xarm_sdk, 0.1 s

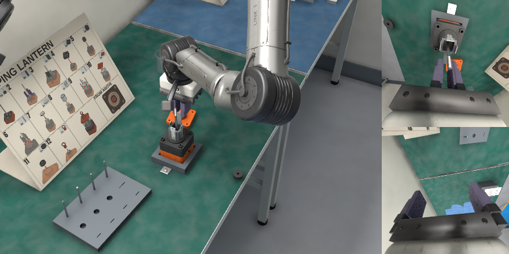R 576 -150 359, 0 0 -100, 0 100 0, 94. L 155 94 151, 0 0 -100, 0 -100 0, 13. Base. Camera 1008 584 1046, -63 -34 -70, -47 88 -1
right.set_servo_cartesian([576.1, -149.7, 358.9, -180.0, 0.0, 180.0])
right.set_gripper_position(850)
left.set_servo_cartesian([154.6, 94.2, 151.2, -179.9, -0.1, 0.2])
left.set_gripper_position(115)
base.move(0.0, 0.0, 0.0)

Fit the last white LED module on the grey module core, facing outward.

right.set_servo_cartesian([576.1, -149.8, 359.0, -180.0, 0.0, 180.0])
left.set_servo_cartesian([154.8, 94.6, 149.0, -179.9, -0.2, 0.2])
left.set_gripper_position(0)
base.move(-0.2, 0.0, 0.0)
